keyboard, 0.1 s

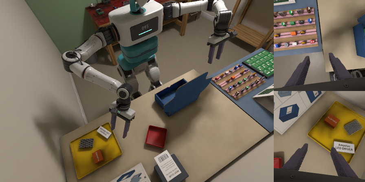R -176 727 264, -27 87 -41, -84 0 54, 71. L 438 652 695, 9 98 -16, -87 0 -50, 60. Base. Camera 824, -8 80 59, 99 10 0

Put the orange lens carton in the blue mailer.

R> a21 f1 s18 e5
